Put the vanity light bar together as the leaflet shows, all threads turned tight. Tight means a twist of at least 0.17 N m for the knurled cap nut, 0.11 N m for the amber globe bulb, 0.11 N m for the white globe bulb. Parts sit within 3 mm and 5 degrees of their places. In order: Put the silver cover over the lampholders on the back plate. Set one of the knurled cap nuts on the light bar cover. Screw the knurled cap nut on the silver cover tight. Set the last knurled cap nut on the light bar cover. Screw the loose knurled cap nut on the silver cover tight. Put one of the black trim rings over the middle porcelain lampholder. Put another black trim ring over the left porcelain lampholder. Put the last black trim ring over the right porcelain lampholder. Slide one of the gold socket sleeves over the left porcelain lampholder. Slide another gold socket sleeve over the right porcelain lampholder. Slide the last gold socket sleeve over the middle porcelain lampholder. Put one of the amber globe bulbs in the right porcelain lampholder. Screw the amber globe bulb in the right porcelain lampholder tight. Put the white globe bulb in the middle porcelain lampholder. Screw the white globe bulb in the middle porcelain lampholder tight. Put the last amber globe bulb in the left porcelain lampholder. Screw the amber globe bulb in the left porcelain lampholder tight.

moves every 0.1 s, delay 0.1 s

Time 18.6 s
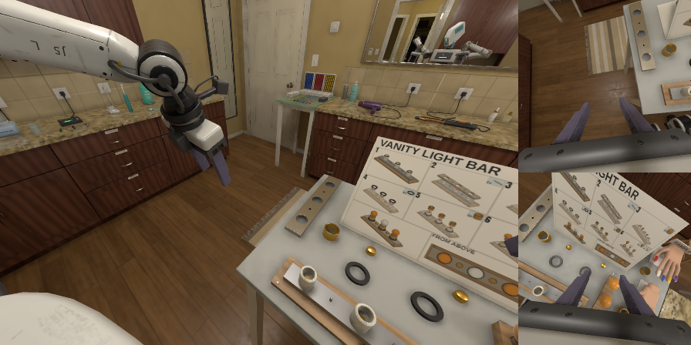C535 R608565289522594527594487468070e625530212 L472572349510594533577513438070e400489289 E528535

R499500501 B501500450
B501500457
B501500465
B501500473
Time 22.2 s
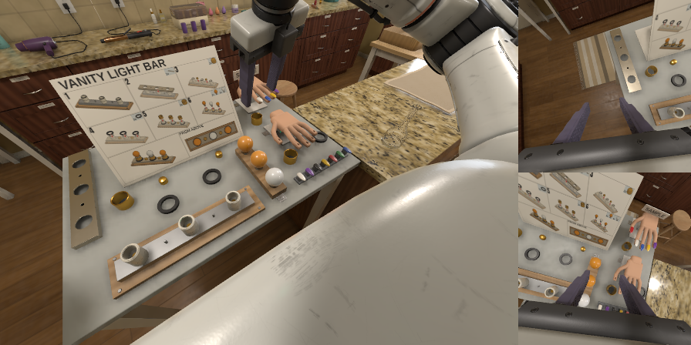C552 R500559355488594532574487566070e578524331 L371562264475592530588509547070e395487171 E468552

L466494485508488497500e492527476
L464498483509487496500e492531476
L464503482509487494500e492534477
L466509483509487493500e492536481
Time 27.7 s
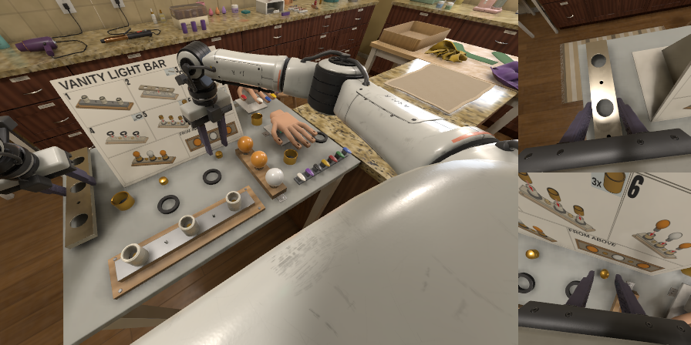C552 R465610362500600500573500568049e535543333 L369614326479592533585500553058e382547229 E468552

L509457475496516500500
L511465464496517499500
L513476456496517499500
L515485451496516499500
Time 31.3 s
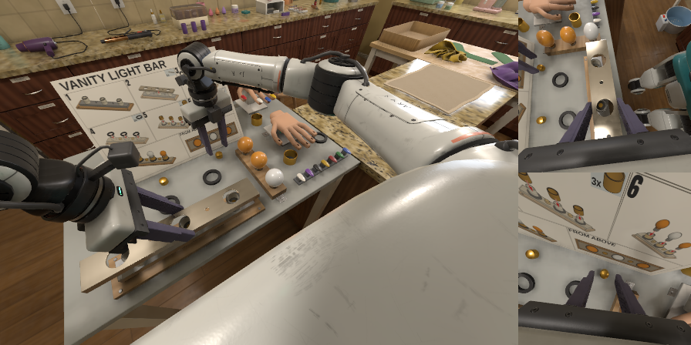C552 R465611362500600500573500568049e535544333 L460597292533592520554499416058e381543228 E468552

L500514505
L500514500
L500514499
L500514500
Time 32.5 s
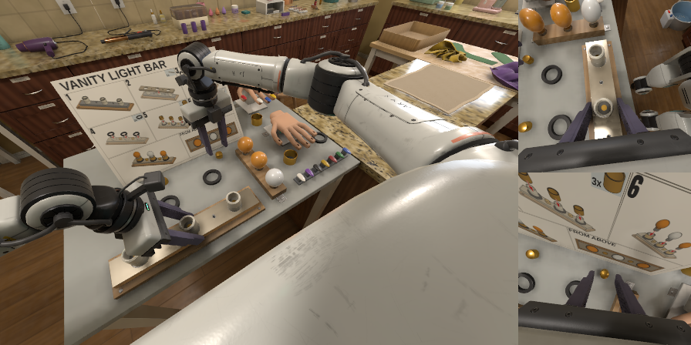C552 R465611362500600500573500568049e535544333 L460613294533592521554500416058e383553228 E468552

hold
hold
L500501500500500500512
hold
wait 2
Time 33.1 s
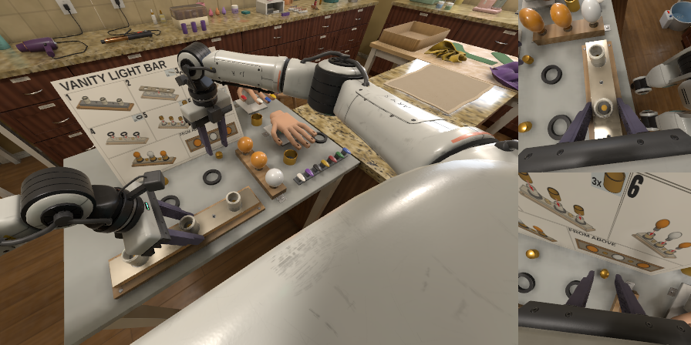C552 R465611362500600500573500568049e535544333 L460613294534592521554499416058e383553228 E468552

L500500500
hold
hold
hold
R500506500 L500490500e498491502
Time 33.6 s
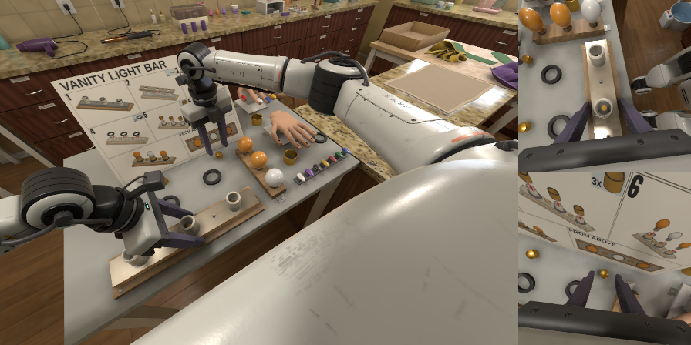C552 R465611362500600500573500568049e535544333 L460614294534592521554499416070e383553228 E468552

R500513499 L500479500500499500500
R501515499 L498471500499496501500
R500513499 L495468500498493502500
R500511500 L489473500496489503500
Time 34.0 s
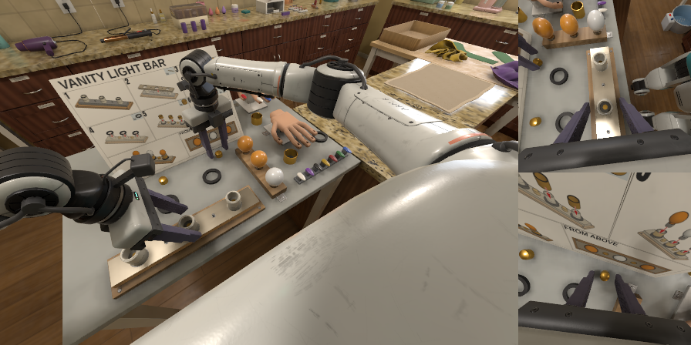C552 R465615362500600500573500568049e535545333 L459603294532592522558499419070e382547229 E468552

R500509500500499500464 L482481501496486503500
R500505500 L477487501496484503500
L475490501496483503500
L474493501497483504500
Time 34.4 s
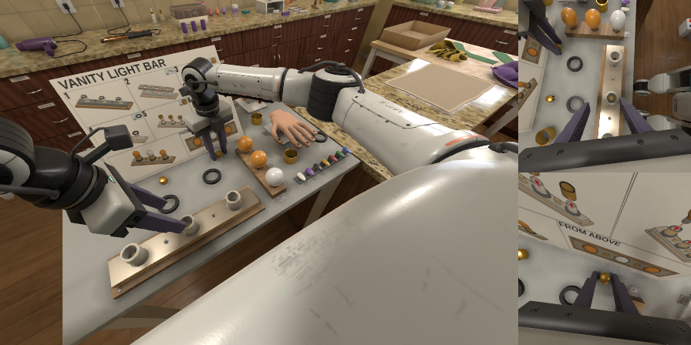C552 R465618362500600500573500569025e535547333 L451595295523595522575498433070e381540229 E468552

L473494501497483504500
L473495501498483503500
L472496501499483503500
L473497501499484504500
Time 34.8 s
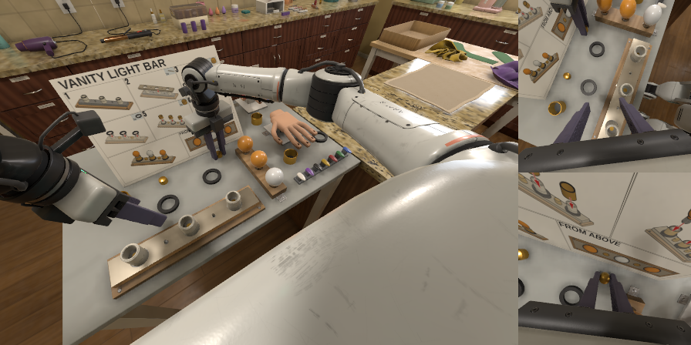C552 R465618362500600500573500569024e535547333 L439592295512597523589499455070e380537226 E468552

L473498501499484504500
L473498501499483504500
L472497501500483504500
L472497501501483503500
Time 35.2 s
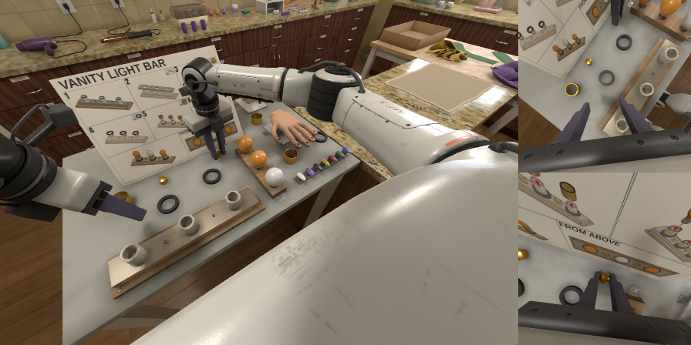C552 R465618362500600500573500569024e535547333 L428591296502597523597504476070e378535223 E468552

L472498500501483503500
L473498500501483504500
L473498501502483504500e498495494
L473497501503483503500e498495493
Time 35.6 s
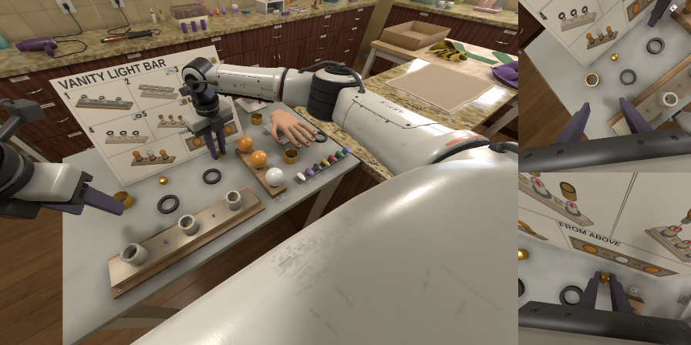C552 R465618362500600500573500569024e535547333 L415590296490597524599509506070e377534220 E468552

L473497501503484503500e499497495
L476498501503486503500
L480498501503488503500
L485498500502491502500
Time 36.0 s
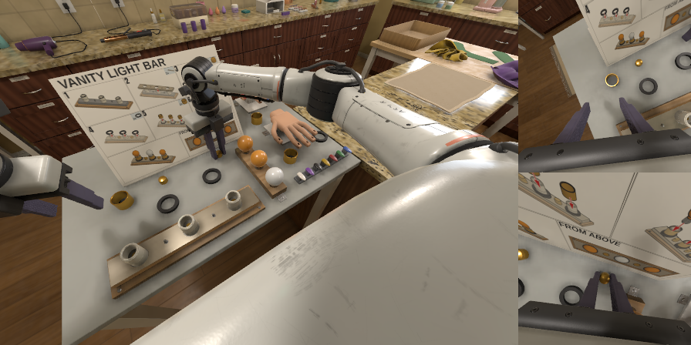C552 R465618362500600500573500569024e535547333 L404589296480595525595513529070e376532217 E468552

L491499500501494501500
L496500500
hold
L499500500
hold
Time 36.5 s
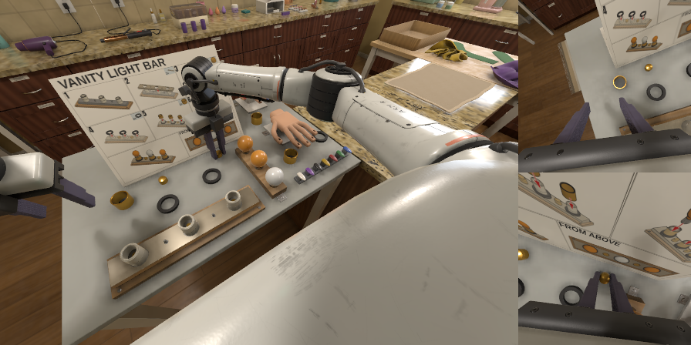C552 R465618362500600500573500569024e535547333 L400588296477594525592513536070e376532216 E468552

R500499500
R500492499500499500500
R500483498500497500500
R501479491500491500500
R502479482500486500500e510488503
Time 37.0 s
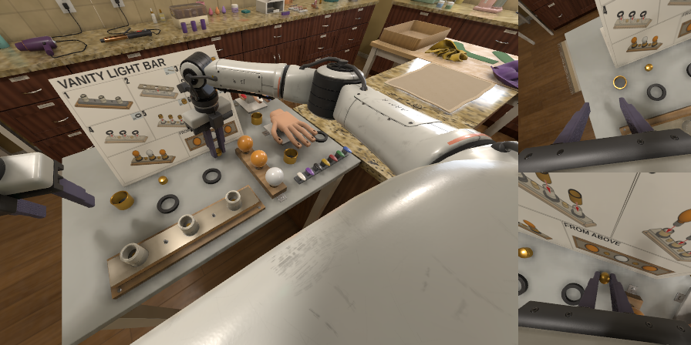C552 R465614361500600500571500570024e535545333 L400588296477594525592513536070e376532216 E468552

R503482475500484500500
R503486471500483499500 L501500500
R503490469499483499500
R503491468499483500500
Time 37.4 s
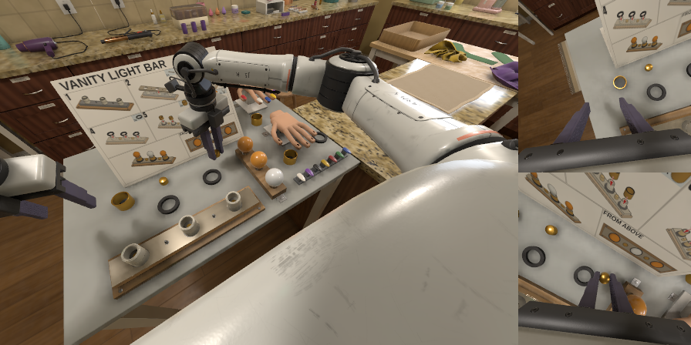C552 R466607351500600501553499585024e540542335 L400589296477594525592513536070e376532216 E468552

R504493468499483500500
R504494468499483499500
R503495467499483499500
R502496467500483500500
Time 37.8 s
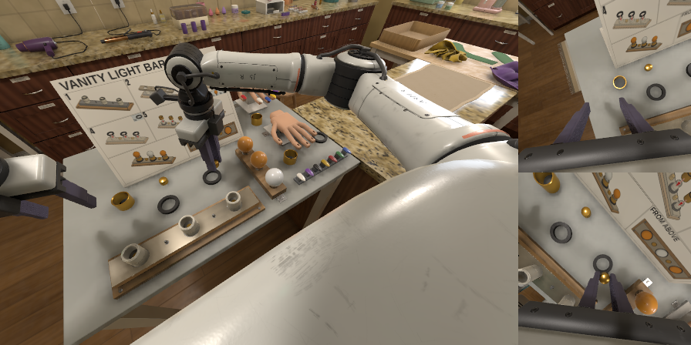C552 R468604337500600500529500596024e542541335 L400589296477594525592513536070e376532216 E468552

R503497468500483500500
R504497468499484500500
R503498468499484500500
R503499467499483500500
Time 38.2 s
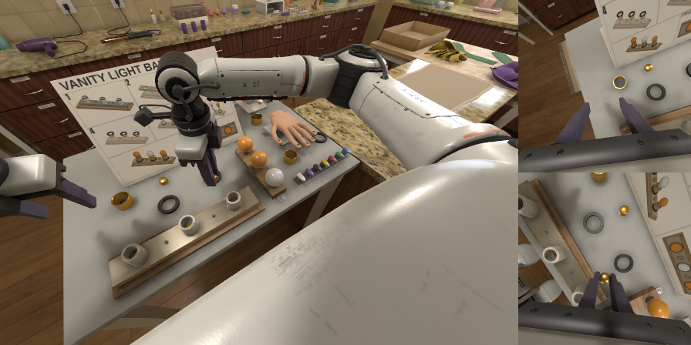C552 R469602322500600501503499600024e543541335 L400589296477594525592513536070e376532216 E468552

R503500467499483499500
R503501468500483499500
R503504472500485500500
R502507478499488500500
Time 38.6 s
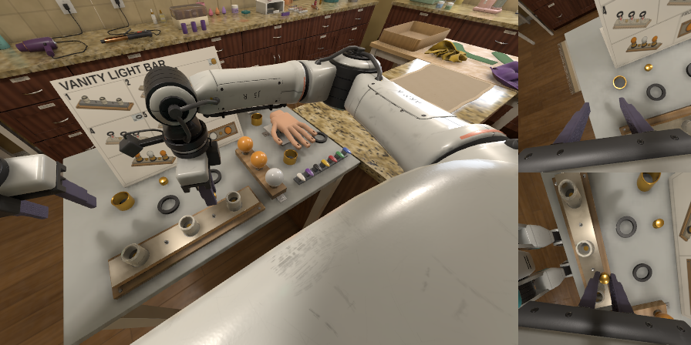C552 R470602308501600501477499597024e540541335 L400589296477594525592513536070e376532216 E468552

R501508486499491500500
R500507494500495500500
R500504498500498500500
hold
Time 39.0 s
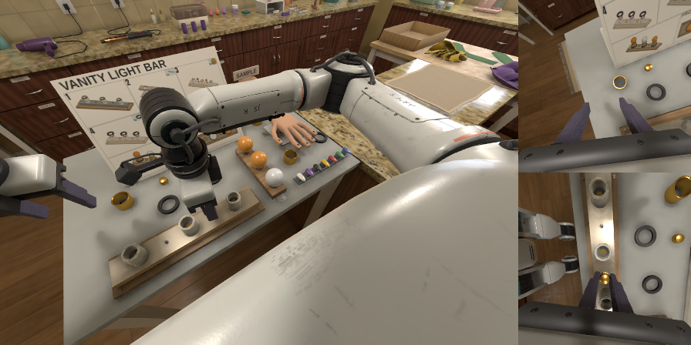C552 R471605301500600500464500593024e538543334 L400589296477594525592513536070e376532216 E468552

hold
R500500500500500500500
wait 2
R500505501
R500510502500499500500
R500510501
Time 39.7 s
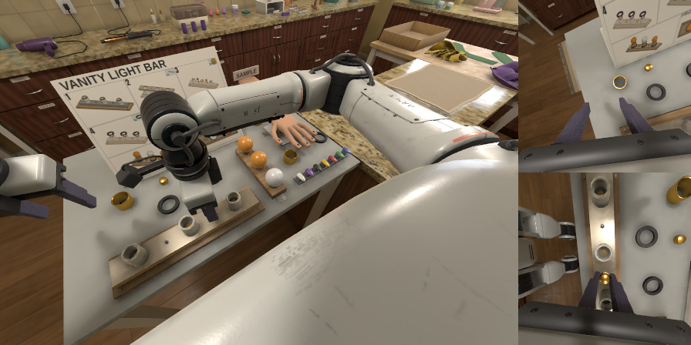C552 R471606301500600500463500593024e538544334 L400589296477594525592513536070e376532216 E468552

R499508500
hold
R500501500
hold
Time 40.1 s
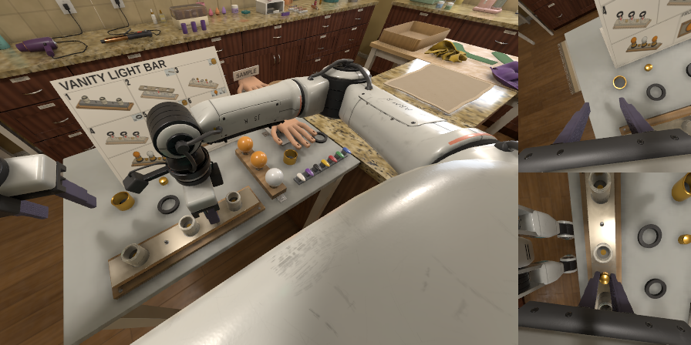C552 R471610302501600500462500593024e538546334 L400589296477594525592513536070e376532216 E468552

hold
R500500500500508501500
R500500501500518501500
R500500501500531500500
R500500501500542500500
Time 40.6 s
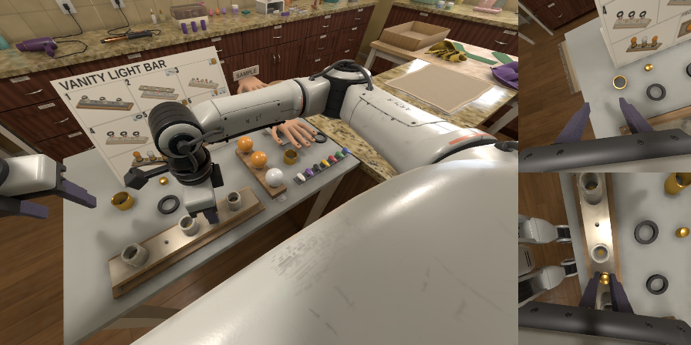C552 R471610302500600500475500597024e539546334 L400589296477594525592513536070e376532216 E468552

R500500501500547500500e499499500
R500500501500548500500
R500500501500548500500
R500500501500549500500
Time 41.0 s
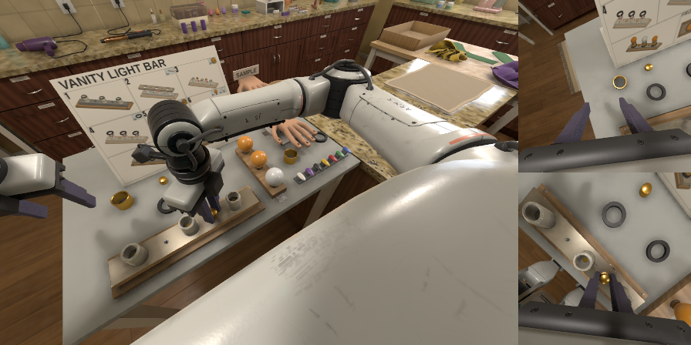C552 R471609302500600500541500591024e539546334 L400589296477594525592513536070e376532216 E468552

R500500501500549500500
R501500501500548500500
R501500501501548500500
R501500501501548500500
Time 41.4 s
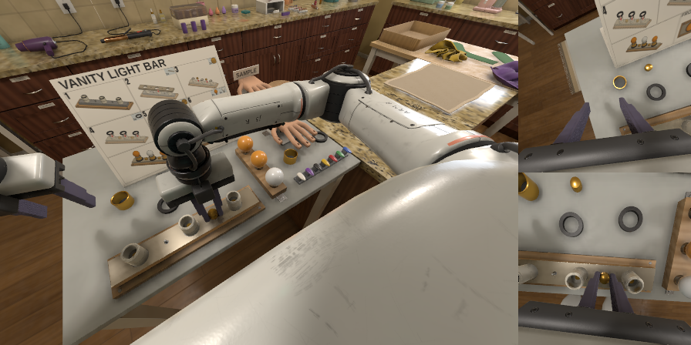C552 R471609302500600500592500540024e539548334 L400589296477594525592513536070e376532216 E468552

R501500501500548500500
R501500501500549500500
R501500501500549500500
R501501501500545500512
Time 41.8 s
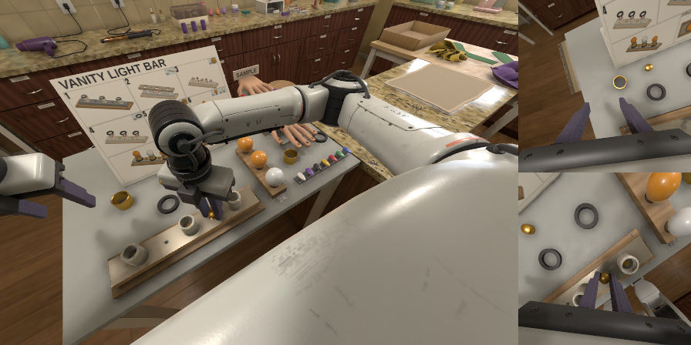C552 R471609302500600500595500468024e539550333 L400589296477594525592513536070e376532216 E468552

R501501501500531500500
hold
R501500501500483499500
R500500500500458499500
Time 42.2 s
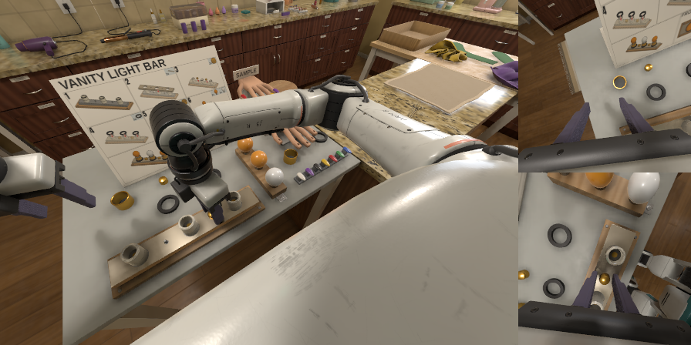C552 R471610302500600500571500429036e539552333 L400589296477594525592513536070e376532216 E468552

R499500499500448500500
R499500500500446500500
R500500500500446500500
R500500500500446500500
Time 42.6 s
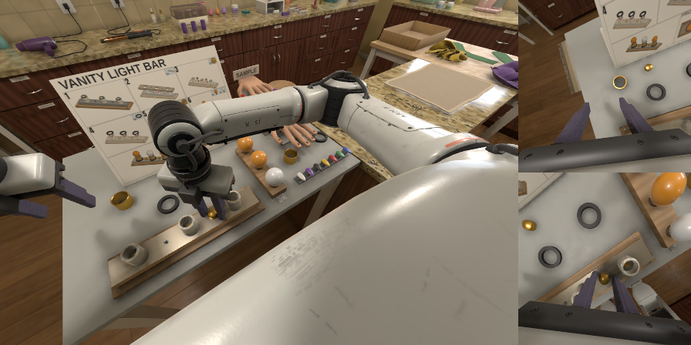C552 R471610302500600500600500493036e539550333 L400589296477594525592513536070e376532216 E468552

R500500500500446500500
R500500499499446500500
R500500499499446500500
R500500500500447500500
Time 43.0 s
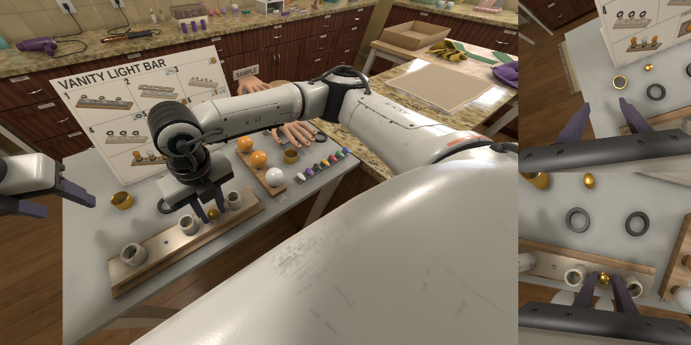C552 R471610302500600500573500568036e539548334 L400589296477594525592513536070e376532216 E468552

R500500500500447500500
R500500500500446500500
R500500500500446500500
R500499500500446500500
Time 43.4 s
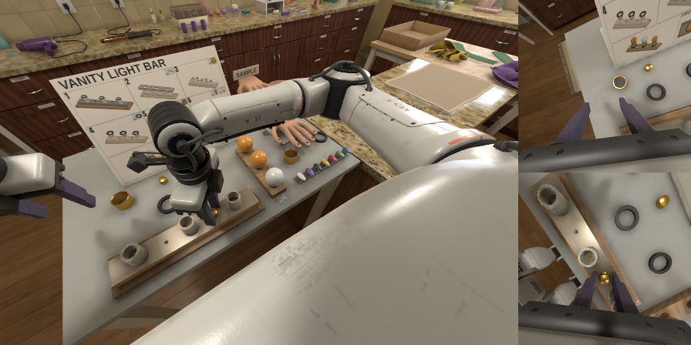C552 R471610302500600500501500600036e539546334 L400589296477594525592513536070e376532216 E468552

R500500500499446500500
R500500500499446500500
R500500500500446500500e500492501
R500500500500446500500
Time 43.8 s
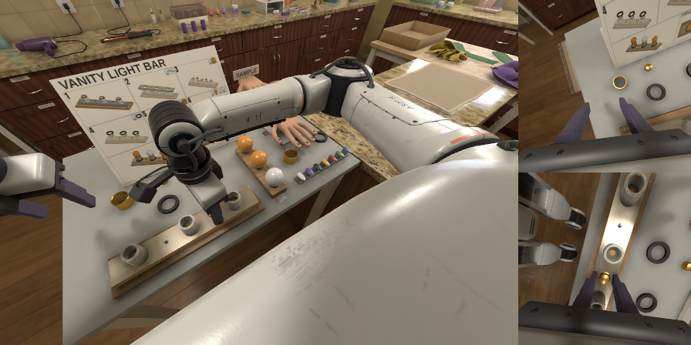C552 R471610302500600500434500576036e539545334 L400589296477594525592513536070e376532216 E468552

R500500500500446500500
R500500500500447500500
R500500500500447500500
R500500500500446500500
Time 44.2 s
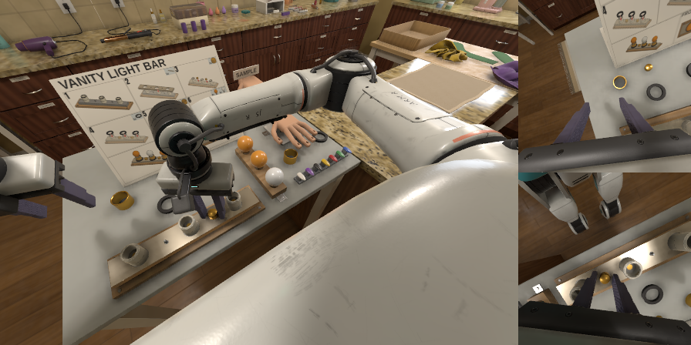C552 R471609302500600500400500494036e539542334 L400589296477594525592513536070e376532216 E468552

R500500500500446500500
R500500500500446499500
R500500500500446499500
R500500500500446500500
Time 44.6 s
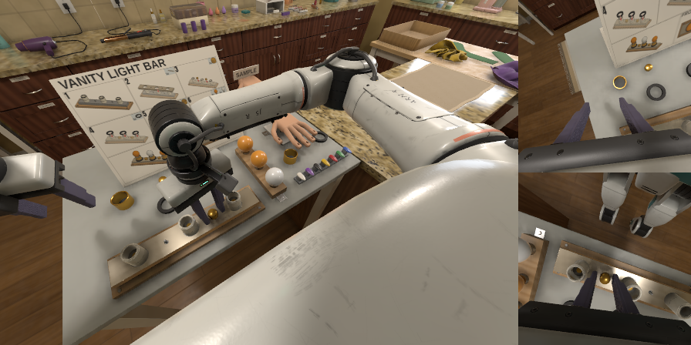C552 R471609302500600500437500423036e539541334 L400589296477594525592513536070e376532216 E468552

R500500500500446500500
R500500501500450500477
R500500500500466500500
R500500500500483500500
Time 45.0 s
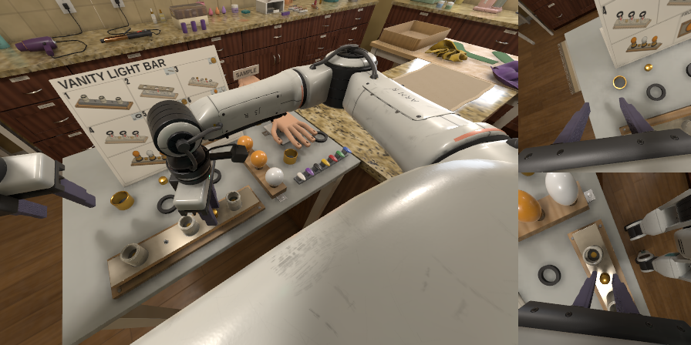C552 R471609302500600500511500401036e538540334 L400589296477594525592513536070e376532216 E468552

hold
hold
hold
hold
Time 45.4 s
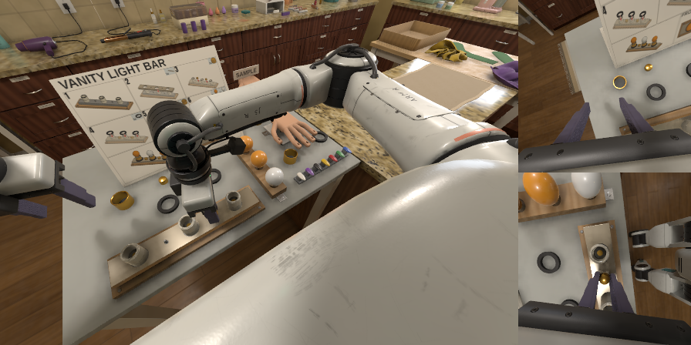C552 R471610302501600500526500404024e538540334 L400589296477594525592513536070e376532216 E468552

hold
R500500501500523500500
R500500501500545500500
R500500501501553500500
R500500501501554500500e500500500
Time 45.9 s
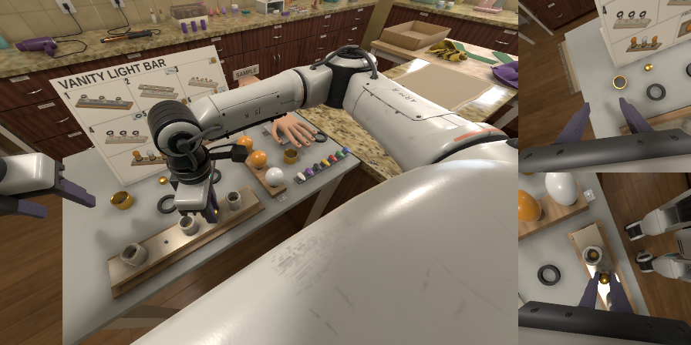C552 R471610302500600500503500400024e539541335 L400589296477594525592513536070e376532216 E468552

R500500501501554500500
R500500501501554500500
R500500501501555500500
R500500502501554500500
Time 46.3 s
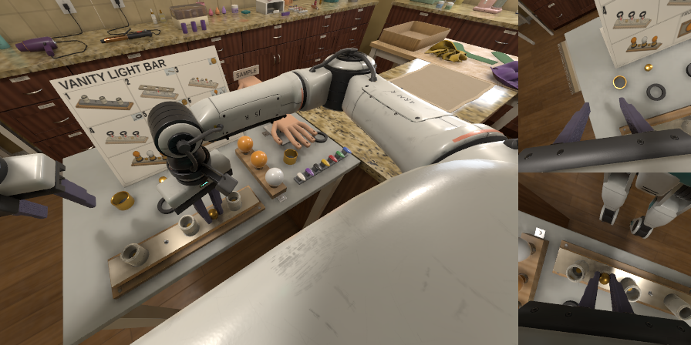C552 R471610302500600500423500437024e539542334 L400589297477594525592513536070e376532216 E468552

R500500502501554500500
R500500502501554500500
R501500502501554500500
R501500502501554500500e500500500
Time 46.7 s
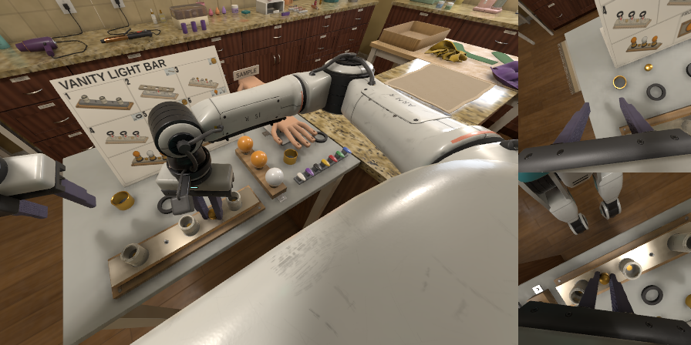C552 R471610302500600500401500514024e539544334 L400589296477594525592513536070e376532216 E468552

R501500502500554500500
R501500502500554500500
R501500502501554499500
R501500501501554499500
